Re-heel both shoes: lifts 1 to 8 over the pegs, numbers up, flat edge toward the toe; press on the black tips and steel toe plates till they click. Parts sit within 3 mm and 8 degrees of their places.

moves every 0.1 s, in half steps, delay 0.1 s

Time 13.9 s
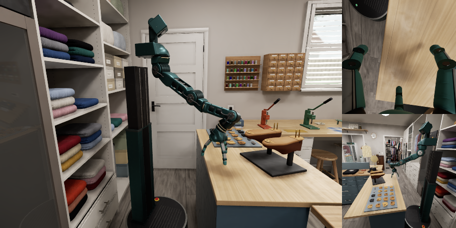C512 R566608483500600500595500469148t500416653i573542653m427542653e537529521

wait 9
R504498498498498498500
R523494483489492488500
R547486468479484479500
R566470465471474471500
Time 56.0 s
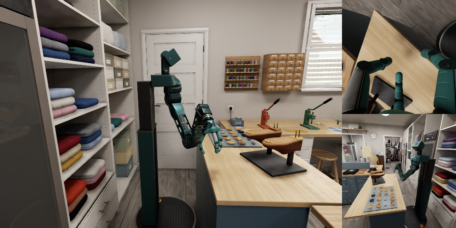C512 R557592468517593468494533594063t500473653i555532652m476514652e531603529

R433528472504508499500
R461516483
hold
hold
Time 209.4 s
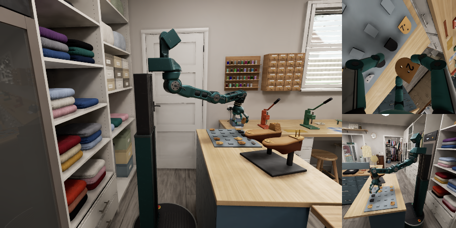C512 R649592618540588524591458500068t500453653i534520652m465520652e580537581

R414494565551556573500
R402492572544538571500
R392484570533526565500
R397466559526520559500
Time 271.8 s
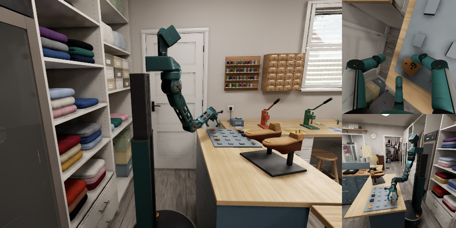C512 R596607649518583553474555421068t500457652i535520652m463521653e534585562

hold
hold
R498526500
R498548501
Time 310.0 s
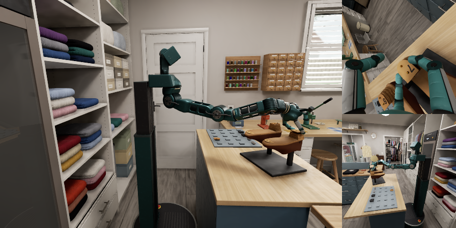C512 R674568479563577513425564485058t500454652i528516653m472516653e572551506

R500504500
R500504500
hold
Ri498499499m502499499
Ri496498498m504498498
Ri495497497m505497497
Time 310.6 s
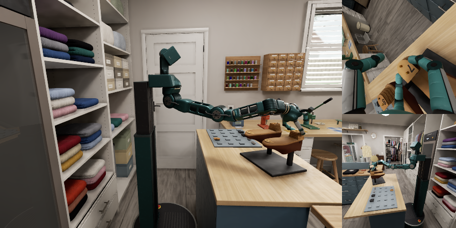C512 R674568479563577513425564485058t500454652i529517653m471517653e572551506

Ri493496497m507496496
Ri491495497m509495496
Ri490494497m510494497
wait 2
Rt500517500i508504500m492504500
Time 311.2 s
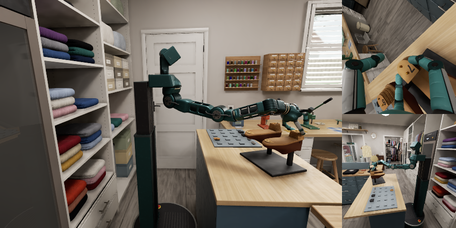C512 R674568479563577513425564485058t500454652i529517652m472516652e572551506

Rt500518500i512507499m489506499
Rt500516500
Rm493504499
Ri498499501m501499501
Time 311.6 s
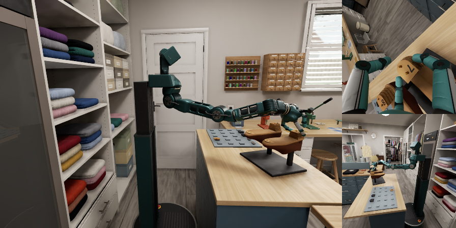C512 R674569479563577513425564485061t500472652i539522651m462522651e572552506

Ri495497501m504498501
Ri494497501m505497501
hold
hold
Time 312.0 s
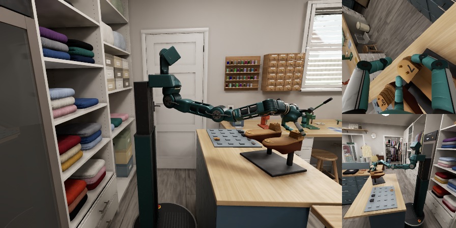C512 R674569479563577513425564485055t500473652i535520652m465520652e572551506

hold
hold
R500500502
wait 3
R494472509498498500500
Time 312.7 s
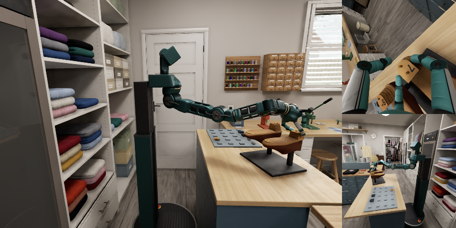C512 R674569479563577513425564485053t500473652i534520652m466519652e572552506

R487446524498496502500
R471454551493490505500
R454480574486484507500
R445502589481478510500
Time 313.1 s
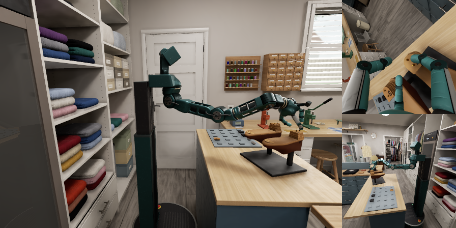C512 R671561484561578514425563481053t500473652i534520652m466519652e572554507

R444512595479474512500
R444520593477472514500
R444522591477472514500
R447524589477470514500
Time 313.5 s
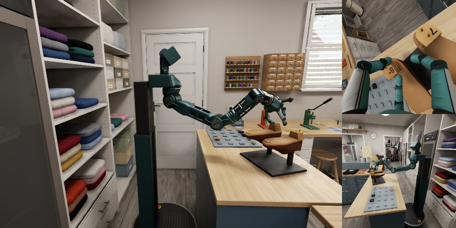C512 R659563503553584511425553460053t500473652i534520652m466519652e572568514

R447530589477470514500
R447536589477470514500
R447540589477470514500
R447550587479474514500
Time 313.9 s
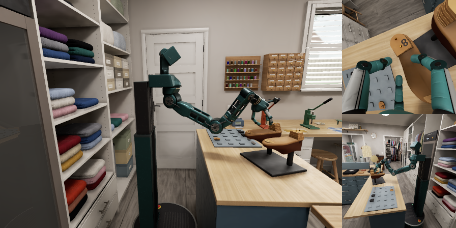C512 R647569521544590506432537437053t500473652i534520652m466519652e572576524

R450560582481478512500
R459576571486482509500
R468588555491486506500
R475590542495490505500
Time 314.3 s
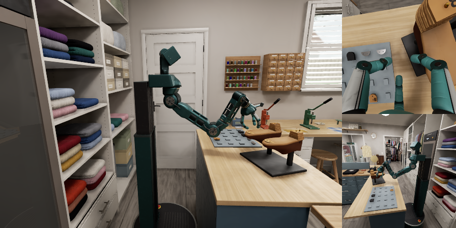C512 R637582538536593499441522423053t500473652i534520652m466519652e570587535

R479578532497494504500
R486550520
hold
hold
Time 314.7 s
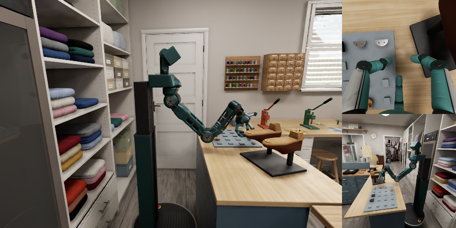C512 R632598545534594498444519419053t500473652i534520652m466519652e562598541

hold
hold
R500500500
R500496500
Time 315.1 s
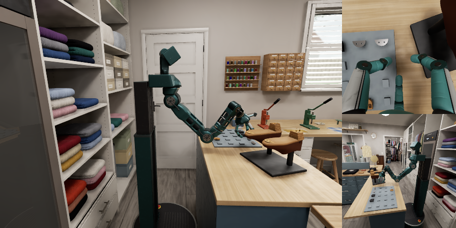C512 R632598545534594498444519419053t500473652i534520652m466519652e561598541

R500486500e502486500
R500468500e502470500
R500454500e502458500
R500452500e502454500
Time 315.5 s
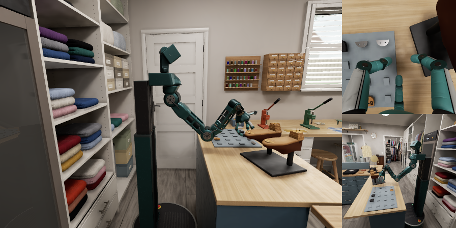C512 R632593545534594498444519419053t500473652i534520652m466519652e562595541

R500458502e500456502
R500472500e495468503
R500488500
hold
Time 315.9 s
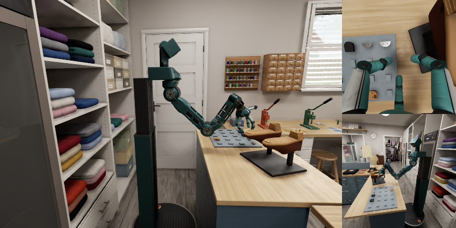C512 R632585545534594498444519419053t500473652i534520652m466519652e562586541

hold
hold
hold
R500498500498500500500t500483500i506504500m510494501
Rt500479501
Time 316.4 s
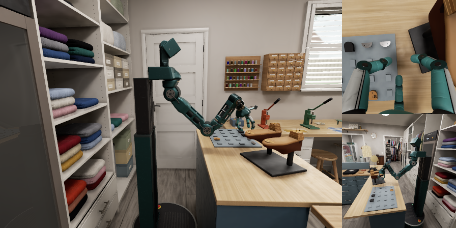C512 R632586545534594498444519419053t500473652i534520652m466519652e562586541

Rt500479500m510494500
Rt500484499
Rt500490499
hold
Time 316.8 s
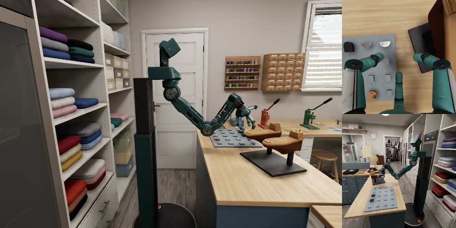C512 R632585545534594497444518419065t500450653i540523652m477514653e562585541

hold
hold
hold
R478510518496506501500
R456522536491512502500
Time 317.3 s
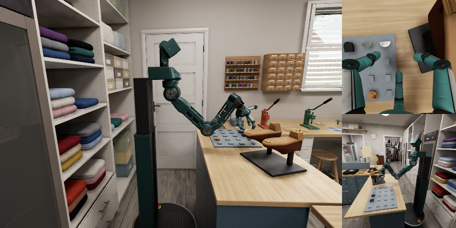C512 R632585545534594497444518419069t500444652i540523652m477513652e562585541

R438530553487520503500
R431532557483524503500
R431532559481528504500
R436530554481528504500
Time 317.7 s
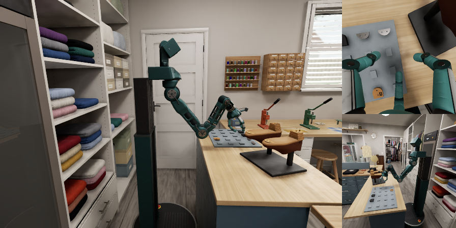C512 R619592556531593483432509427069t500444652i540523652m477513652e554593552

R440530551480528506500
R441530547478528506500
R441530549479530504500
R438530551479530504500
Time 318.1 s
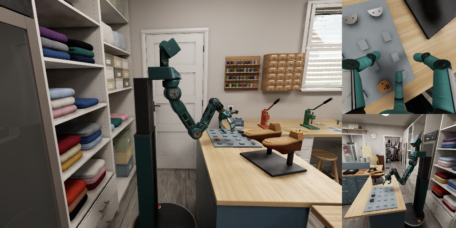C512 R608597565523591466420498440069t500444652i540523652m477513652e544599565

R434532554479528504500
R432532553481526504500
R438530551485522503500
R448526542489518504500
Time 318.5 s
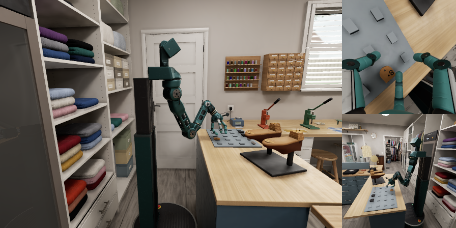C512 R592605577511585448409488461069t500444652i540523652m477513652e534602574

R468514524493510503500
hold
hold
hold
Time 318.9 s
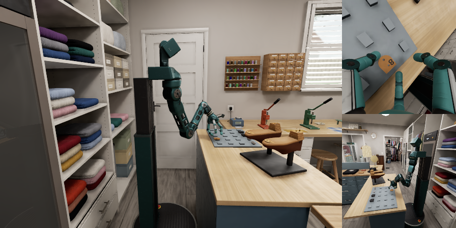C512 R586607581507582444407485467069t500444652i540523652m477513652e529603577

hold
R500500500
R500514500
R500538500
R500548498502502500500
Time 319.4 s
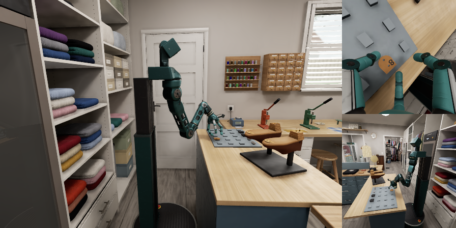C512 R586608581507582444407485467069t500444652i540523652m477513652e529603576

R500538498
R500522500
R500510500
hold
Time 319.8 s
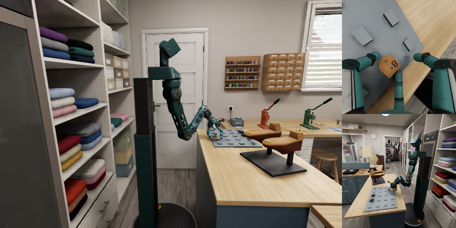C512 R586616581506583444407485467069t500444652i540523652m477513652e526605573

hold
Rm500500501
hold
Rt500508500m502499501
Rm508495501
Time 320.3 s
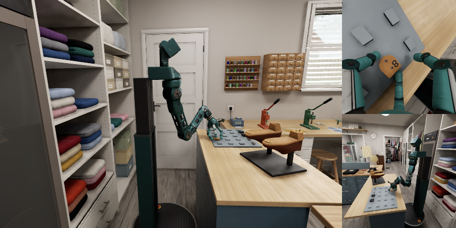C512 R586616581506583445407485467068t500444652i540523652m478513652e525605573

hold
Rm508495501
Rm510494498
Rt500503500m512493496
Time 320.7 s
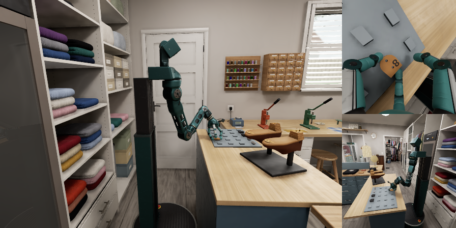C512 R586616581506583445407485467059t500450652i540523652m484509655e525605573

Rt500505501m512493494
Rt500509500m508495494
Rt500513500m503499496
Rt500516499m498501498
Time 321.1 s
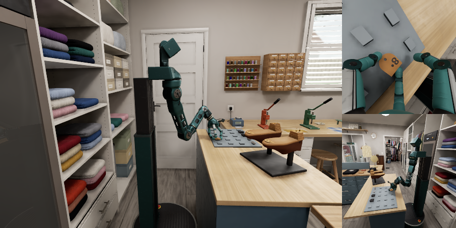C512 R586616581507583445407485467057t500448653i540523652m490506653e525605573

hold
hold
hold
R503470495
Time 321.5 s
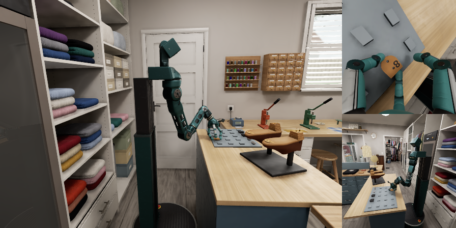C512 R586616581507583445407486467059t500454653i540523652m482511653e525605573

R511442484500498500500
R529432459
R546440436498496500500
R556444426498496498500
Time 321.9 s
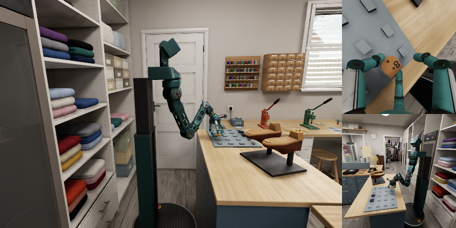C512 R589607577507583445407486466059t500455653i540523652m481511653e531603575

R561446425499494496500
R560444427499494494500
R560444429499494494500
R560446429499494494500
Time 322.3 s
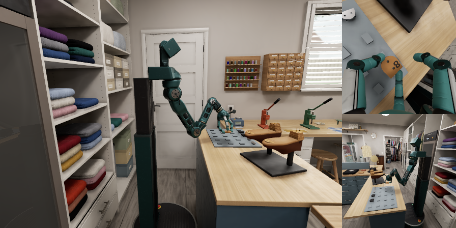C512 R603594559512582445408488463059t500455653i540523652m481511653e543599571

R560446427497494493500
R559444424497494493500
R559446424499492496500
R557446424499492496500
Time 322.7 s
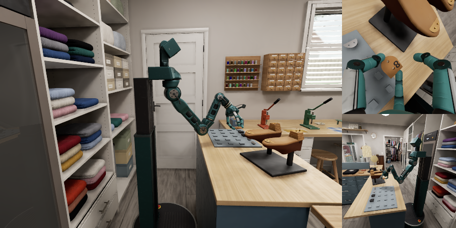C512 R616582544518581444409492459059t500455653i540523652m481511653e555592564

R553446421498494498500
R550452416500494502500
R551460412499492506500
R548472408500492508500
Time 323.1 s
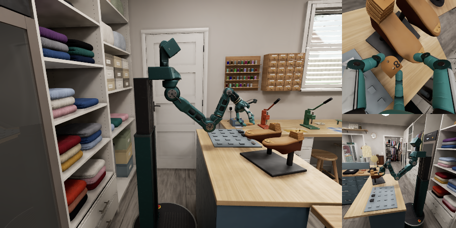C512 R627572527520581445412491454059t500455653i540523652m481511653e566582553

R548482406502492511500
R552486407501492506500
R557484410500492502500
R561480411500492500500
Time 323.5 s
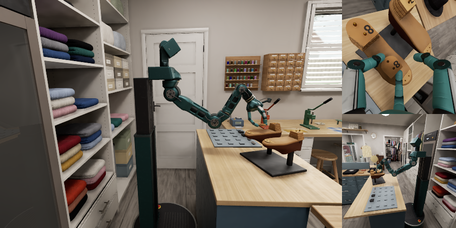C512 R636568509517583446415486450059t500455653i540523652m481511653e573571539

R561478411498492498500
R561480413498492498500
R561482414
R555486423500496498500
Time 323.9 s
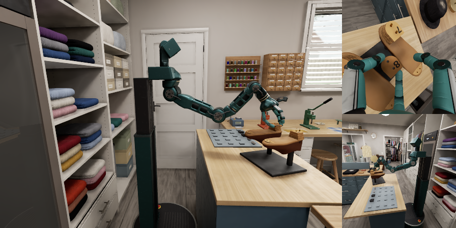C512 R651564488520583447418485445059t500455653i540523652m481511653e577558528

R546492438500496498500
R528496465
R510498490498498498500
R504500503
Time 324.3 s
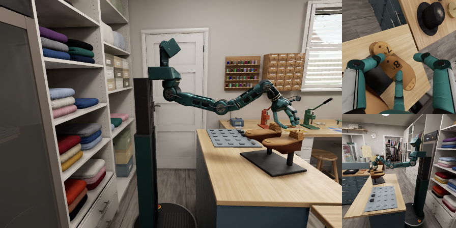C512 R658562477521583448418485444059t500455653i540523652m481511653e579544520

hold
hold
R519474518491482492500
R538446534484462487500
